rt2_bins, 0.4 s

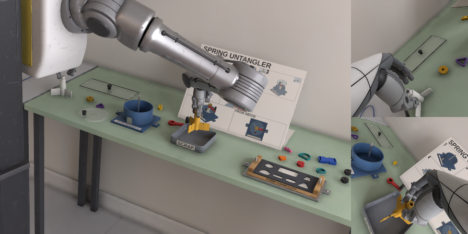R 579 -221 122, 0 0 -100, 75 67 0, 14, tips 16 34 134, 26 63 135, 6 64 135, -11 47 60. L 477 350 97, 0 -1 -100, -100 -5 0, 40, tips 14 -23 134, 25 -79 135, 7 -79 136, -11 -44 71. Base. Camera -844 -1128 930, 73 51 -45, 61 -78 11

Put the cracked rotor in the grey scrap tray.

0 128 128 128 129 127 128 254 128 128 128 128 128 128 128 128 128 128 128 128 132 139 130 127 127 156 158 128 128 128 128 128 128 128 128 128 128 128 128 128 128 128
